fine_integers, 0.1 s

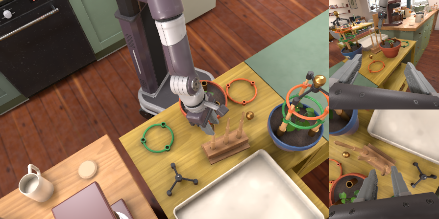R 458 -509 999, 34 3 -94, 7 -100 -1, 32. L 326 62 1042, 17 -97 -19, -94 -10 -32, 94. Base. Camera 623 -911 1876, -33 39 -86, 88 46 -12
45818,-50944,99870,-30710,-1024,-5409,3172,32551,6163,104245,13101,-15396,14463,9400,0,0,0

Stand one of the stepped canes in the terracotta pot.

45868,-50910,99845,-30710,-1023,-5407,0,32569,6162,104239,13093,-15398,14473,9400,-25,-7,0
